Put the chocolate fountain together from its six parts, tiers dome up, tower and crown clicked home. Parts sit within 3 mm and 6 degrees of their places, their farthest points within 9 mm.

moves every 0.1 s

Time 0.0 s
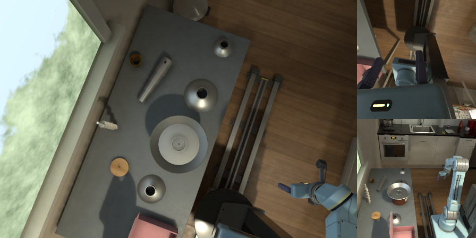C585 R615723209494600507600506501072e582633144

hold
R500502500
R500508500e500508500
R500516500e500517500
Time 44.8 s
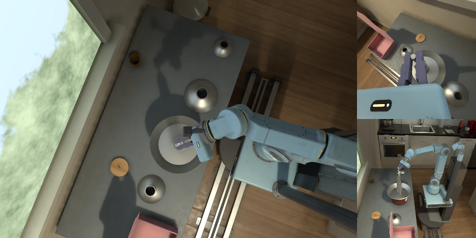C585 R500690248418549470466499594008e618653237

R501527500
R500520500
R500517500
R500513500
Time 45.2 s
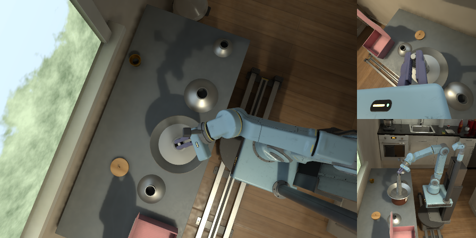C585 R500700248418549470466500594008e617653239

R501510500
R500505500
hold
hold
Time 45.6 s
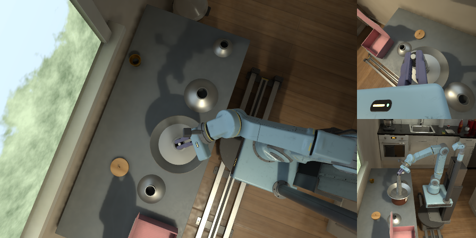C585 R500702248418549470466499594008e616653239

R500503501500500500540
R499503502500500500540
R500502502500500500540
R502498502500500500540
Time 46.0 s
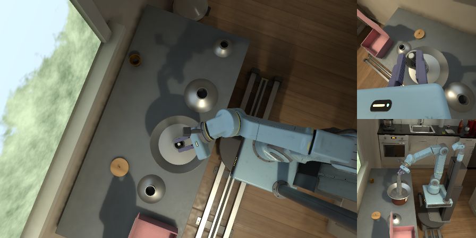C585 R500703248418549470466500594022e616653240

R508494505500500500540
R513492509500500500530
R520493513
R523500518
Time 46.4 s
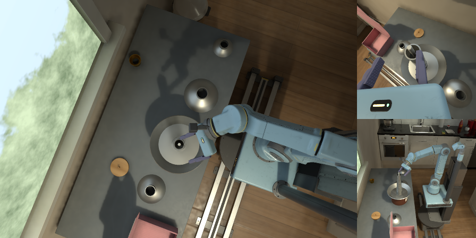C585 R506701252418549470466500594072e620654237

R522513527501501499500
R520526535501503498500
R517534538500503497500
R515538538500503497500
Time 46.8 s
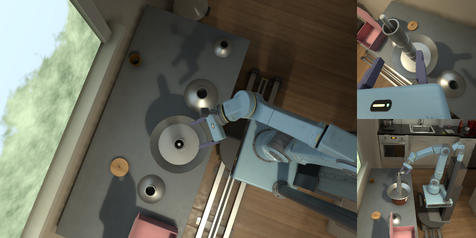C585 R515710265418551473468500595072e620653238

R512540537501503498500
R512541537501503498500
R512540537500503497500
R512540537500503497500
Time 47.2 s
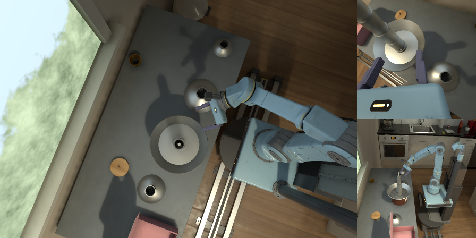C585 R520727281419554477472500596072e611653248

R512540538501504497500
R512539537501504498500
R512539538501503498500
R512539539500503497500
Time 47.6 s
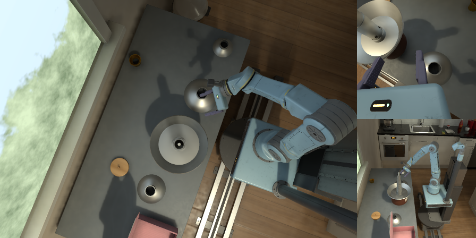C585 R525743296420556481477500597072e600656263

R512538537500503498500
R511539535501502498500e483517543
R508540532501502498500
R506541528500502498500
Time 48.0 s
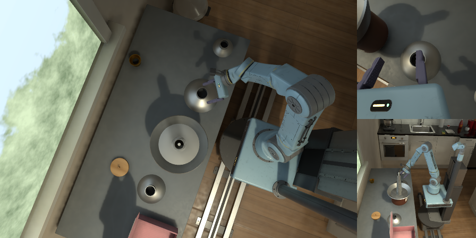C585 R531762314421559484480500598072e592664282

R501534516500502499500
R498524505
R498512500
hold
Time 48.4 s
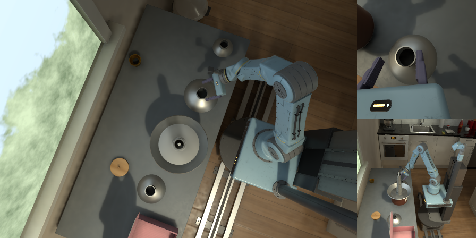C585 R531773318421560486482500598072e587670292

hold
R500500500
R500502500
R499508499
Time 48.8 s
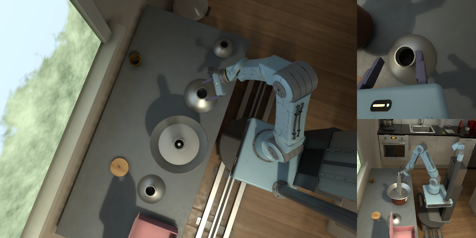C585 R531774318421560486482500598072e586670292

R497515497500500499500
R495519496
R494519496
R495516496
